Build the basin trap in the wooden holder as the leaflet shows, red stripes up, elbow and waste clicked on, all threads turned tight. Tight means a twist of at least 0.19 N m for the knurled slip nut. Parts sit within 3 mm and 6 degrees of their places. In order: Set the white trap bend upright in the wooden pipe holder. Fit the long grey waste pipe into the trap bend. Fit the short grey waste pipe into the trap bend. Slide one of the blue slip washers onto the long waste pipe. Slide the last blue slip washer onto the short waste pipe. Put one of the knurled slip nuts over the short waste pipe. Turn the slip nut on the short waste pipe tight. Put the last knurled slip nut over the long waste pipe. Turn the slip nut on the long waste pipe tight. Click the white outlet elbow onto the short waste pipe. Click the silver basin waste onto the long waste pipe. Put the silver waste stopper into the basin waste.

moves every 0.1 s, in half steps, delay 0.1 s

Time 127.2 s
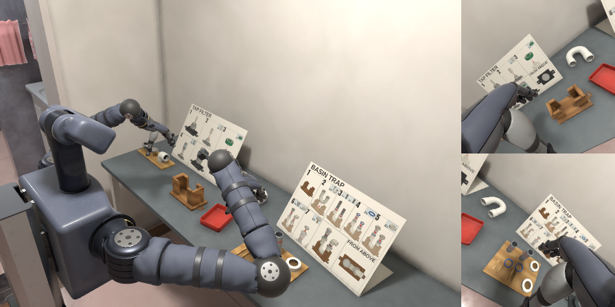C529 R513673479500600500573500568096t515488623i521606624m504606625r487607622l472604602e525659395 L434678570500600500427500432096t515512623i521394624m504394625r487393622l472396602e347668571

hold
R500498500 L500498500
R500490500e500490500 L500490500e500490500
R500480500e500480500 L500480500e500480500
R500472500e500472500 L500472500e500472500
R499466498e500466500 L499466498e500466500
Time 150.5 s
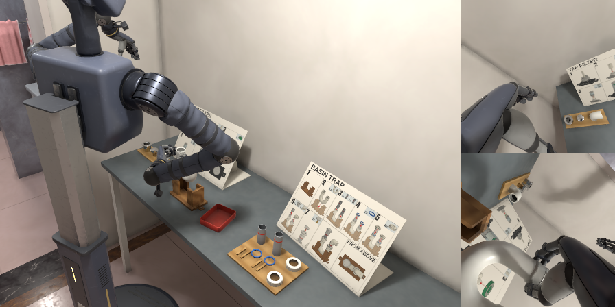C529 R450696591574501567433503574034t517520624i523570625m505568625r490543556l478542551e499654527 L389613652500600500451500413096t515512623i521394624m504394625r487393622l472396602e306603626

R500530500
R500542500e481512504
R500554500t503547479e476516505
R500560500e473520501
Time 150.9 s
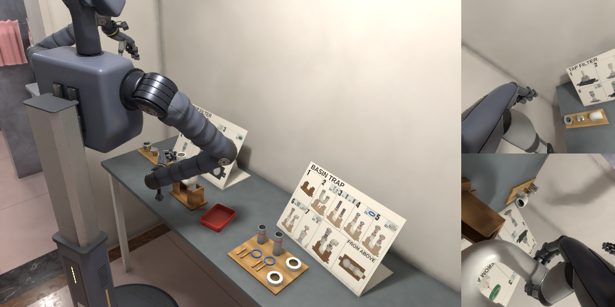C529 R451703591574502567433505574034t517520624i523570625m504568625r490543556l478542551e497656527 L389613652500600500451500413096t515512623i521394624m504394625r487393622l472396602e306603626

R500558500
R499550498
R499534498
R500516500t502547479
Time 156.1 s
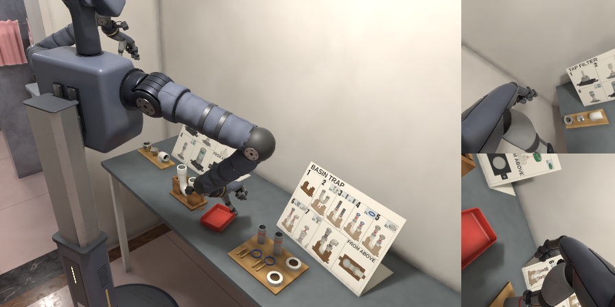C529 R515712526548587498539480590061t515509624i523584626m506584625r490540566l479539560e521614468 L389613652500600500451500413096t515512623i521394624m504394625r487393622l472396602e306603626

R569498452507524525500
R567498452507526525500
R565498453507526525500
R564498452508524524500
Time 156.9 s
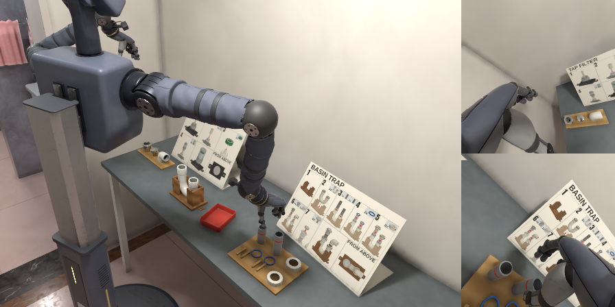C529 R543712505511599496575494566061t515509624i523584626m506584625r490540566l479539560e519592460 L389613652500600500451500413096t515512623i521394624m504394625r487393622l472396602e306603626

R531518471504516512500
R516522485502508506500
R506512495
hold
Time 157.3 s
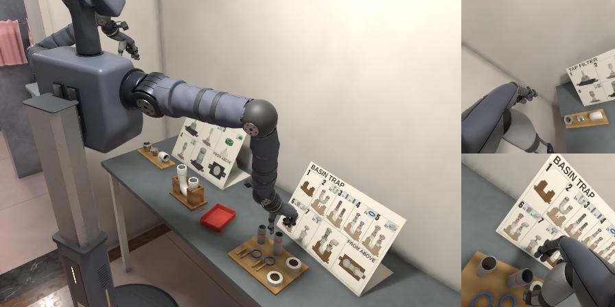C529 R550715499500600500583500556061t515509624i523584626m506584625r490540566l479539560e519593460 L389613652500600500451500413096t515512623i521394624m504394625r487393622l472396602e306603626

hold
hold
hold
R497514500t500506500i501496500m500495500
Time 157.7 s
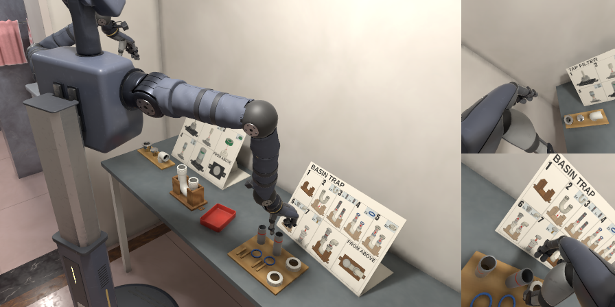C529 R550715499500600500583500556061t515509624i523584626m506584625r490540566l479539560e519593460 L389613652500600500451500413096t515512623i521394624m504394625r487393622l472396602e306603626

R497528500
R499536498i500496500m500495500
R500536500500502500500t500504500i500495500m500495500
R500534500t500504500i500494500m500495500
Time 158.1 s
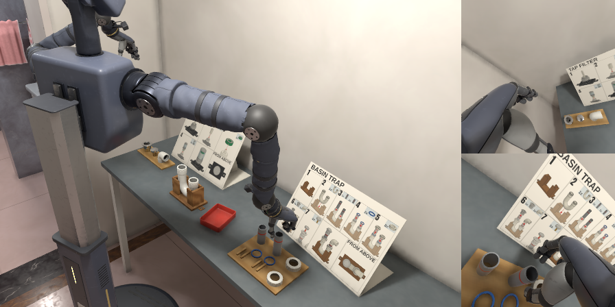C529 R549721499500600499583500556051t515514624i524580626m506580625r490540566l479539560e520597461 L389613652500600500451500413096t515512623i521394624m504394625r487393622l472396602e306603626

R500528500t500504500i500495500m500495500
R500522500t500504500i500494500m500495500
R500514500t500504500i500494500m500495500
Rt500504500i500493500m500495500
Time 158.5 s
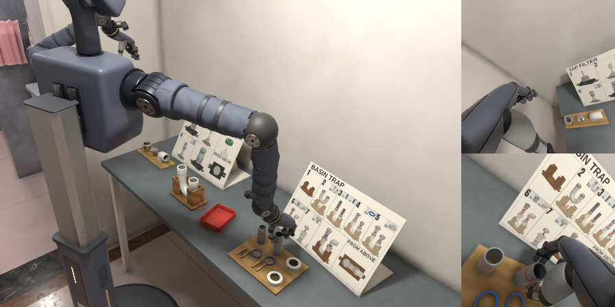C529 R549727499500600500583500555040t515518624i524574626m506573625r490540566l479539560e521603464 L389613652500600500451500413096t515512623i521394624m504394625r487393622l472396602e306603626

R500502500t500504500i500493500m500495500
Rt500504500i500493500m500495500
Rt500504500i500493500m500495500
Rt500499500i500498499m500495500
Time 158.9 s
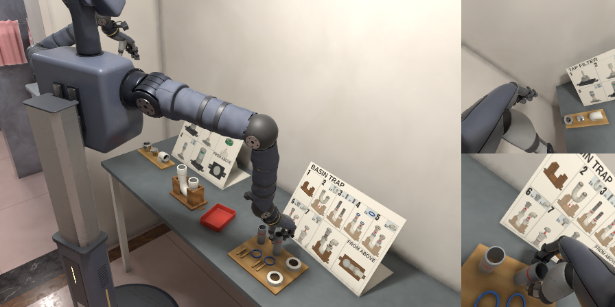C529 R549728499500600500583500555029t515523624i524565626m506567625r490540566l479539560e521604464 L389613652500600500451500413096t515512623i521394624m504394625r487393622l472396602e306603626

Rm500494500
Rt500506499i499495499m500498499
Rt501516497i499491498m500497498r500500498l500501498
Rt501520496i499490498m500496497r500500497l501500497
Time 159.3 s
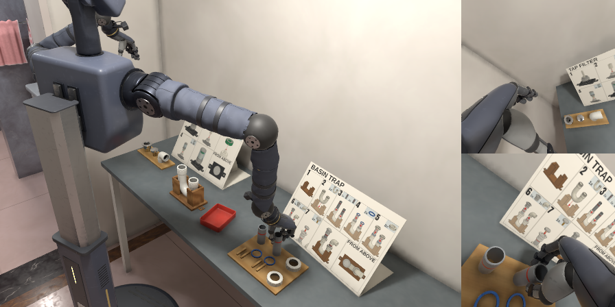C529 R549728499500600500583500555027t515521624i524563625m506563626r490540566l479539560e521604464 L389613652500600500451500413096t515512623i521394624m504394625r487393622l472396602e306603626

Rt502518496m500494497l501500497
R499494498i498489497m499493497r500500497l501501497
R499472498r500500497l501500497
R497446502t503517495l500500498
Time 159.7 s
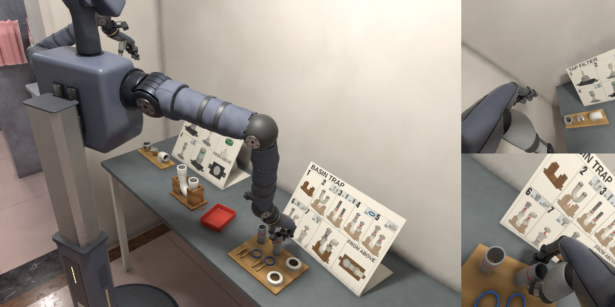C529 R549728499500600500583500555024t514524624i525563626m507564625r490540563l479539556e521604464 L389613652500600500451500413096t515512623i521394624m504394625r487393622l472396602e306603626

R476430515502496499500t503518495r500500497l500500498
R454426532502492499500i497488496l500500498
R438434547502492499500t503519495i497487496m500492497r500501497l500501498e485456476
R431446558503492500500t503521494i497486495m500491496
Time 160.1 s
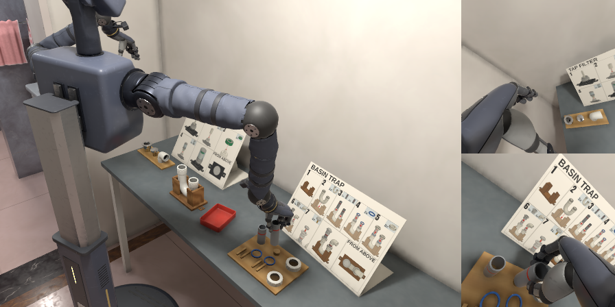C529 R544714502501600500582499557024t514524624i525563626m506564625r490540559l479540553e519592460 L389613652500600500451500413096t515512623i521394624m504394625r487393622l472396602e306603626

R428458564501490502500t503522494l500501499
R428468567500490500500m500491497r499501499l500501499
R428476574502492499500
R431480578501492502500
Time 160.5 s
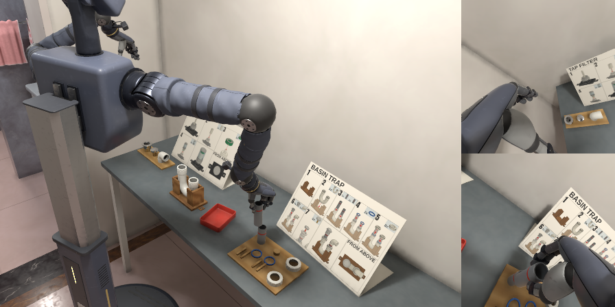C529 R529704516501600501578499563024t515524624i524562626m506563625r490541557l478541552e517588458 L389613652500600500452500413096t515512623i521394624m504394625r487393622l472396602e306603626

R431484578501492502500t503523494r500501499l500501499
R429486579500492500500
R430488580500492500500
R430488580500492500500
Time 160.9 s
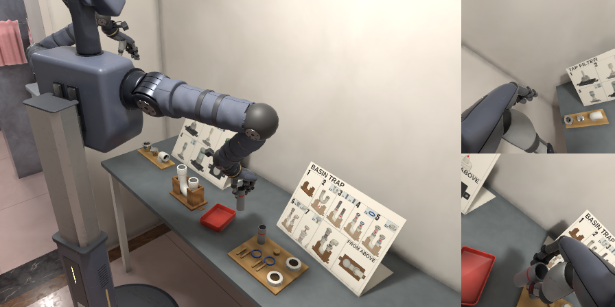C529 R513700532501600501574498567024t515524624i524562626m506563625r490542556l478542551e520597462 L389613652500600500451500413096t515512623i521394624m504394625r487393622l472396602e306603626

R430490580500492500500
R429490579501492502500
R429488579501492502500
R428488577500492500500e502576579
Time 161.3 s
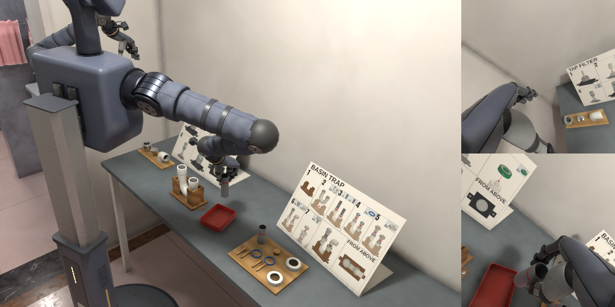C529 R498698550500600502570499571024t515524624i524562626m506563625r490542556l478542550e523613473 L389613652500600500451500413096t515512623i521394624m504394625r487393622l472396602e306603626

R428486577500492500500e498572590
R427484576500492500500
R426480574500492500500
R424478572500492500500
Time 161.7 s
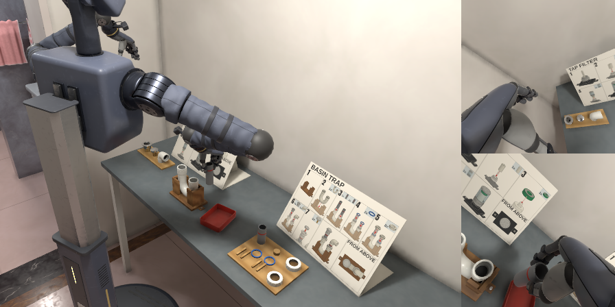C529 R481695566500600501566499576024t515524624i524562626m506563625r490542556l478542550e522629491 L389613652500600500451500413096t515512623i521394624m504394625r487393622l472396602e306603626

R425474570500492500500e470550603
R422470566500492500500e466540604
R424466565500492500500e459532601
R427468560498492501500e456526594
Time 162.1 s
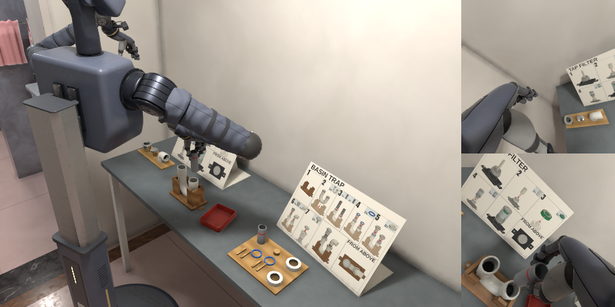C529 R465689581500600501561499579024t515524624i524562626m506563625r490542556l478542550e515641513 L389613652500600500451500413096t515512623i521394624m504394625r487393622l472396602e306603626

R445488544e464520565
R467508525501496502500e475514534
R486510508
R498502501t504523494i497485495m500492497r500501500
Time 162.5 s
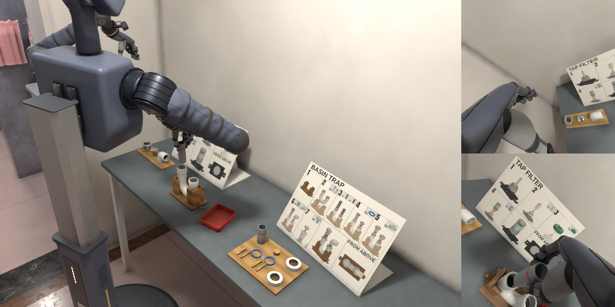C529 R452686591500600500557500582024t515524624i524562626m506563625r490542556l478542550e507645528 L389613653500600500452500413096t515512623i521394624m504394625r487393622l472396602e306603626

hold
R500500500
R500504500
R502520499501500504500
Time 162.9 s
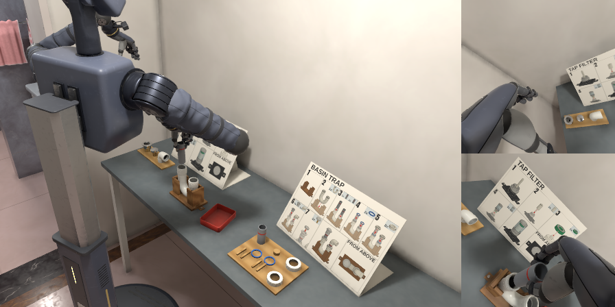C529 R452687591499600501557500582024t515524624i523563626m506563625r490543556l478542550e507645528 L389613652500600500451500413096t515512623i521394624m504394625r487393622l472396602e306603626

R506536495503500508500
R506536495505500506500
R503532498
R497536500
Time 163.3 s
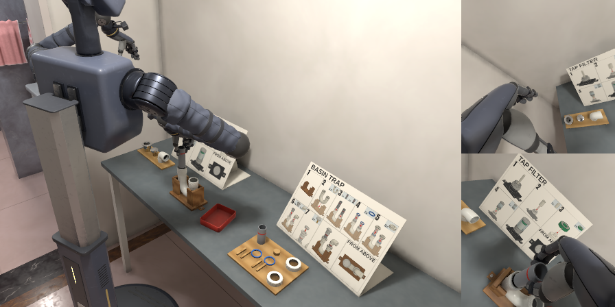C529 R453693591496600503557500582024t515524624i523563626m506563625r490543556l478542550e508647523 L389613652500600500451500413096t515512623i521394624m504394625r487393622l472396602e306603626

R497540502
R498526501e497502500
hold
hold
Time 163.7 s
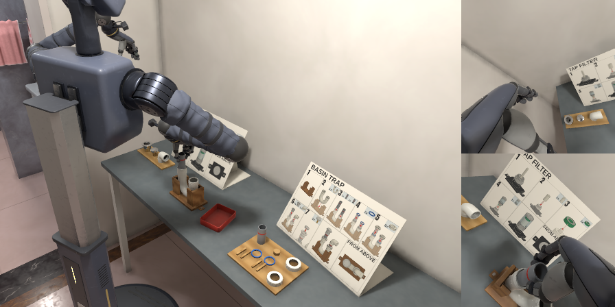C529 R452700591495600503557500582024t515524624i523563626m506563625r490543556l478542550e507649522 L389613652500600500451500413096t515512623i521394624m504394625r487393622l472396602e306603626

hold
Rt502522493i498484494m499493497
Rt501517496i499488496m500494498
Rt501506499i499496499m500498499
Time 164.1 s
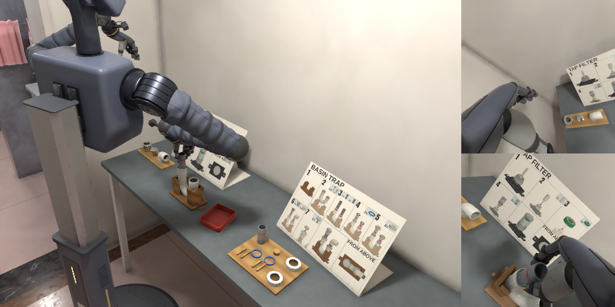C529 R453700591495600503557500582024t515524624i524563626m506563625r490543556l478542550e507648522 L389613652500600500451500413096t515512623i521394624m504394625r487393622l472396602e306603626

Rt501499500i499501500m500501500
R500500500t501498500i499503500m500502500
Rt500497500i499503500m500503500
Rt500496500i500504500m500504500
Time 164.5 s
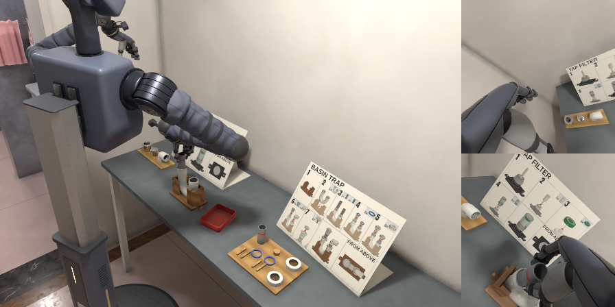C529 R453700591495600503557500582028t515522625i524564626m506565625r490543556l478542550e507648522 L389613652500600500451500413096t515512623i521394624m504394625r487393622l472396602e306603626

Rt500490500i500514500m500513500r500498503l500498504
Rt500487500i500519499m500517500r500497504l500499503
Rt500492500i500514499m500514500r500499505l501498505
Rr500499503l501499502
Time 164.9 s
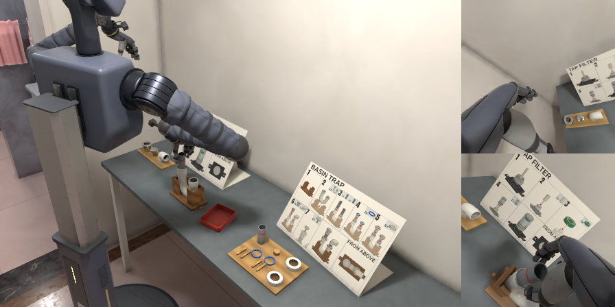C529 R452700591495600503557500582050t515512625i523578626m506577626r490541559l478541553e507648522 L389613652500600500451500413096t515512623i521394624m504394625r487393622l472396602e306603626

Rl500500502
Rr500500502l500500502
Rr500500502
Rr500500502
Rr500500502l500500502
Rr500500502
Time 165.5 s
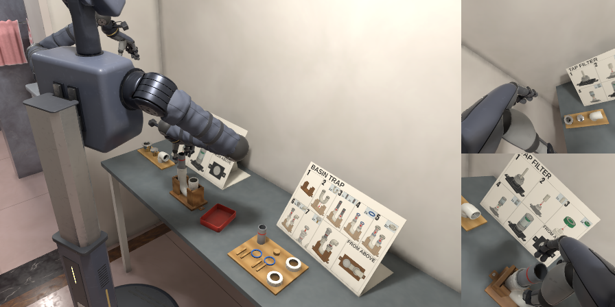C529 R452700591495600503557500582060t515509625i523584625m506584625r490540564l478540558e507648522 L389613652500600500451500413096t515512623i521394624m504394625r487393622l472396602e306603626

Rr500500502
Rl501500501
R500494500
R502470499l501499501
R504448495
R520448480500504500500
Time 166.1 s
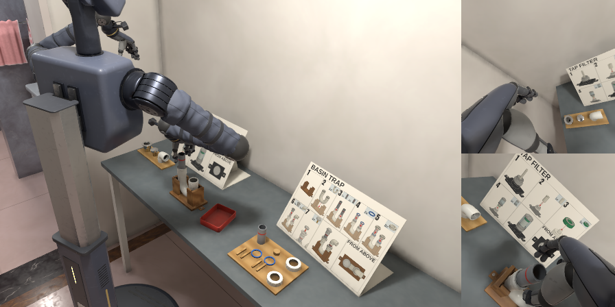C529 R453697591495600503557500582060t515509625i523584625m506584625r490540566l479539560e507648522 L389613652500600500451500413096t515512623i521394624m504394625r487393622l472396602e306603626

R541464464500506500500
R560494447497508500500e539468435
R572522433497510500500e540464414
R576536428499510498500e536460405
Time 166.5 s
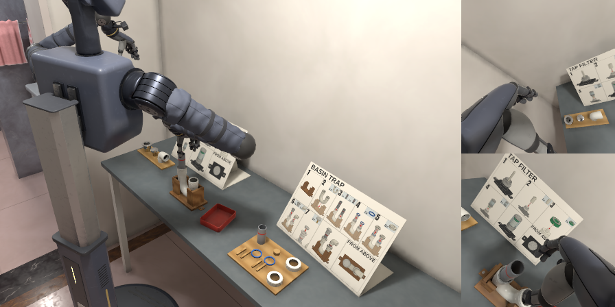C529 R463691582496600503561501579060t515509625i523584625m506584625r490540566l479539560e516640510 L389613652500600500451500413096t515512623i521394624m504394625r487393622l472396602e306603626

R576536428499510498500e530456404
R573532427499510498500e523450407
R573532427499510498500e516446412
R573532427499510498500e513442418
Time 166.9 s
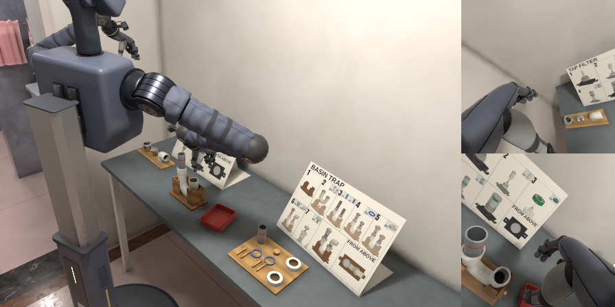C529 R477698569497600502566500575060t515509625i523584625m506584625r490540566l479539560e521633494 L389613652500600500451500413096t515512623i521394624m504394625r487393622l472396602e306603626

R574530426499510498500e509440426
R574528426499510498500
R574528426499510498500
R574528426500510500500
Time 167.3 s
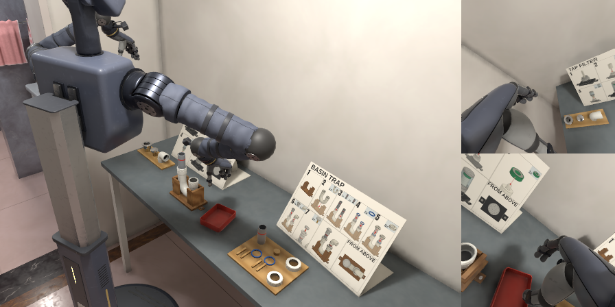C529 R494704553498600502572500570060t515509625i523584625m506584625r490540566l479539560e523620478 L389613652500600500451500413096t515512623i521394624m504394625r487393622l472396602e306603626

R574526426500510500500
R574524426499510498500
R574524426499510498500
R576524428499510498500
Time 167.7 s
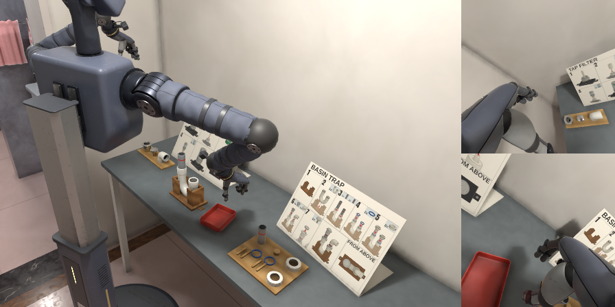C529 R512711535499600501577500564060t515509625i523584625m506584625r490540566l479539560e521606466 L389613652500600500451500413096t515512623i521394624m504394625r487393622l472396602e306603626

R577524429499512498500
R577522429497512500500
R575520433497510500500
R555526451499508498500
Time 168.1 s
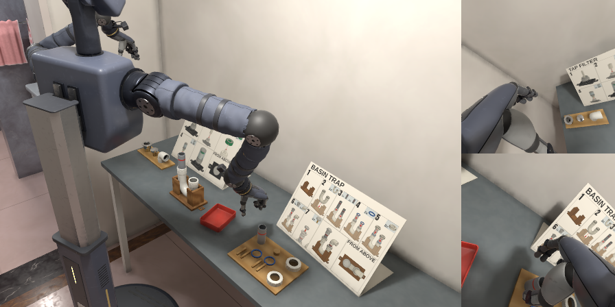C529 R527715521499600500582500558060t515509625i523584625m506584625r490540566l479539560e521601463 L389613652500600500451500413096t515512623i521394624m504394625r487393622l472396602e306603626

R531532471
R512522489
hold
hold
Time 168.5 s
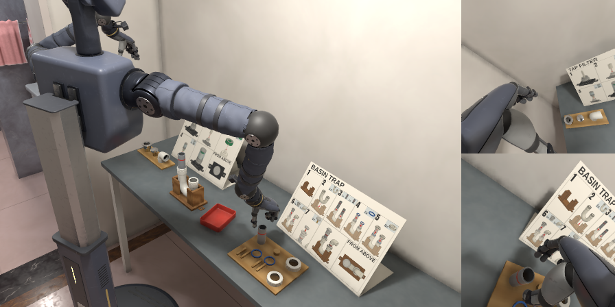C529 R536721514500600500584500555060t515509625i523584625m506584625r490540566l479539560e521602463 L389613652500600500451500413096t515512623i521394624m504394625r487393622l472396602e306603626

hold
hold
R501514502t500504500i500496500m500496500
R501528502i500495500m500495500
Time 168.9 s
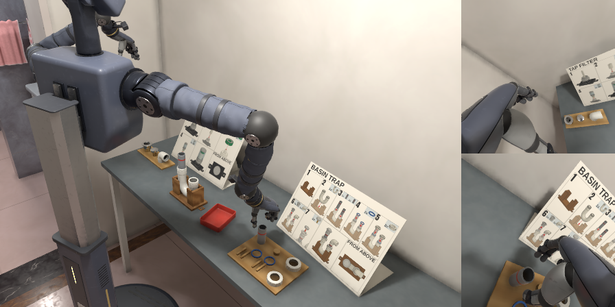C529 R536721514500600500584500555060t515509625i523584625m506584625r490540566l479539560e521602464 L389613652500600500451500413096t515512623i521394624m504394625r487393622l472396602e306603626

R500536500t500504500i500495500m500495500
R502534499t500504500i500495500m500495500
R500532500t500504500i500495500m500495500
R498528501t500504500i500495500m500495500
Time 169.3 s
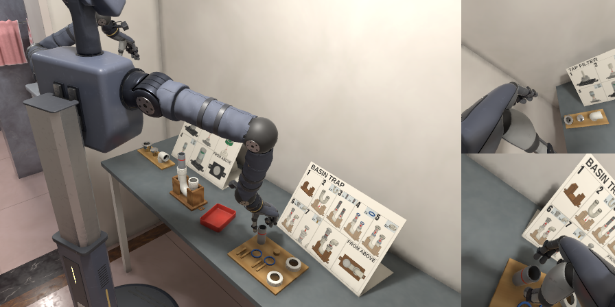C529 R536728514500600500584500555050t515514625i523578625m506578626r490540566l479539560e521608466 L389613652500600500451500413096t515512623i521394624m504394625r487393622l472396602e306603626

R500522500t500504500i500495500m500495500
R500514500t500504500i500495500m500495500
R500506500t500505500i500495500m500495500
R500502500t500505500i500495500m500495500
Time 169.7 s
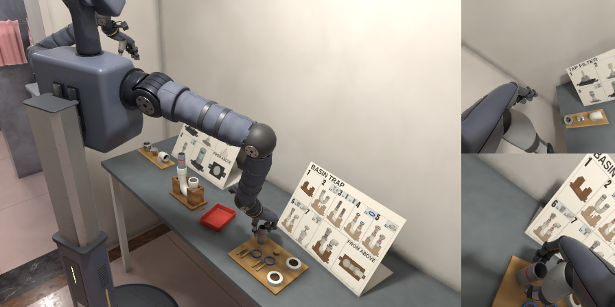C529 R536733514500600500584500555038t515518625i523572625m506572626r490540566l479539560e521612467 L389613652500600500451500413096t515512623i521394624m504394625r487393622l472396602e306603626

Rt500505500i500495500m500495500
Rt500505500i500495500m500494500
Rt500505500i500495500m500494500
Rt500502499i500499499m500499499
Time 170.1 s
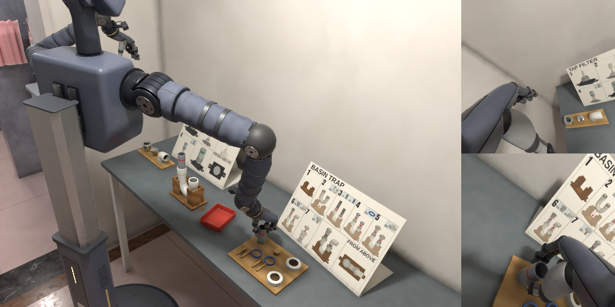C529 R536733514500600500584500555028t515523625i524566626m506566626r490540566l479539560e521612467 L389613652500600500451500413096t515512623i521394624m504394625r487393622l472396602e306603626

Rt500511498i500496499m500497498r500500499l500500499
Rt501519495i499493498m500493497r500500497l500500497
Rt502523493i499490497m499490496l501500497
Ri498489497r500500497
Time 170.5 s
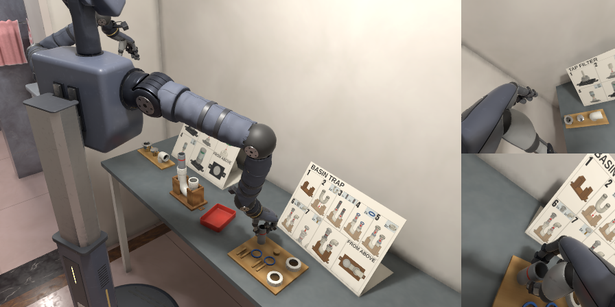C529 R536733514500600500584500555025t515526624i524566626m506565625r490540564l479539558e521612467 L389613652500600500451500413096t515512623i521394624m504394625r487393622l472396602e306603626

R500494500i498487496m499488495r500500497l501501497
R498470501t502521494
R494448505r500500497l500500498
R472444526r500500497l500500498
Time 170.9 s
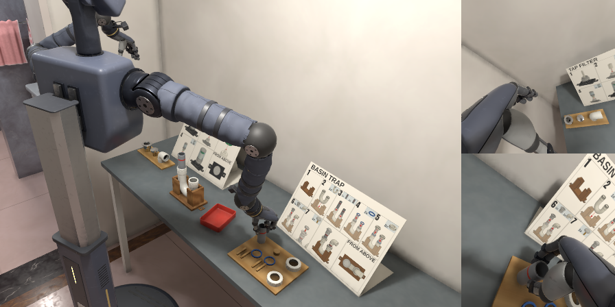C529 R536730514500600500584500555024t515526624i524565625m505564625r490540561l479540555e521610466 L389613652500600500451500413096t515512623i521394624m504394625r487393622l472396602e306603626

R445452549
R428462564
R426470571m500489496r500501498l500501498
R426472571501498502500e507528525
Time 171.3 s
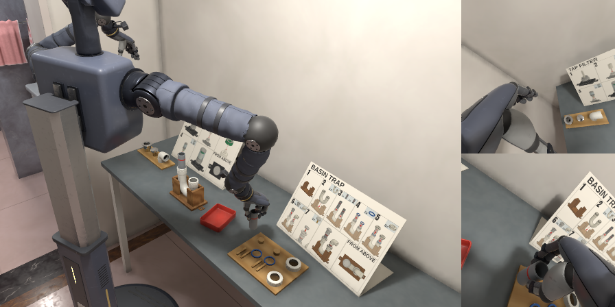C529 R525720523500600500584500555024t515526624i524565625m505564625r491540558l479540553e521606465 L389613652500600500451500413096t515512623i521394624m504394625r487393622l472396602e306603626

R427470573
R426468574r499501499l500501499
R424470572
R426468571
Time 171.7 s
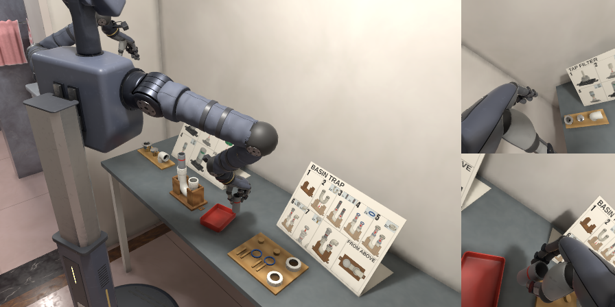C529 R509713539499600501583500555024t515526624i524565625m505564625r490541557l479541551e522614472 L389613652500600500451500413096t515512623i521394624m504394625r487393622l472396602e306603626

R426468571501498502500r500502499
R426466571
R426466571e491560574
R424466568e486562584
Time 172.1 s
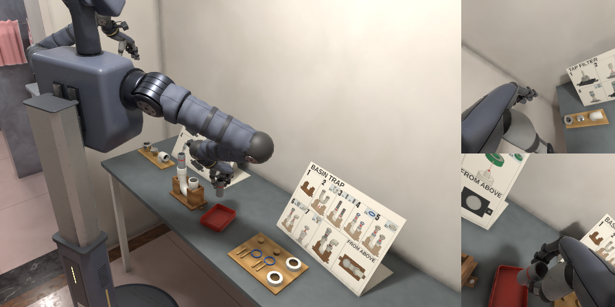C529 R493706554499600501583500556024t515526624i524565625m505564625r490543556l478541551e521627483 L389613652500600500451500413096t515512623i521394624m504394625r487393622l472396602e306603626

R421466568e478564587
R420466566501498502500e470560590
R423470561e466552588
R444490542e470538566
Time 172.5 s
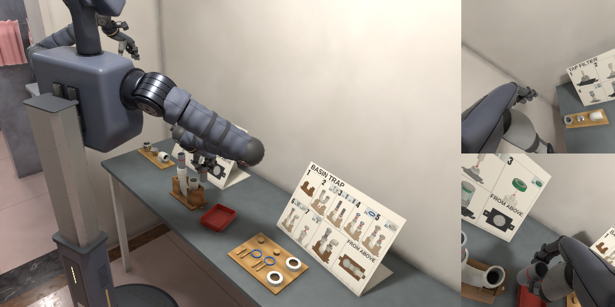C529 R475698569498600502583501556024t515526624i524565625m505564625r490543556l478541551e517640502 L389613652500600500452500413096t515512623i521394624m504394625r487393622l472396602e306603626

R467508525
R486512511
hold
hold
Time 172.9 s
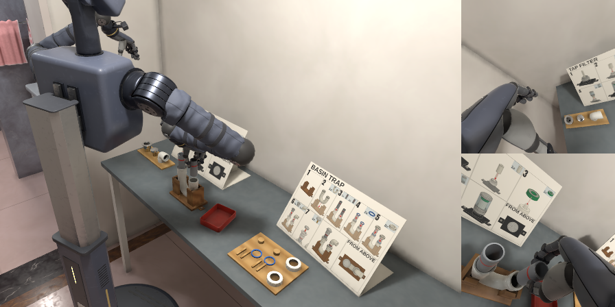C529 R467698575498600501582501557024t515526624i524565625m505564625r490543556l478541551e511646512 L389613652500600500451500413096t515512623i521394624m504394625r487393622l472396602e306603626

hold
R497518500503500500500
R496536498506500501500
R498538497506500501500
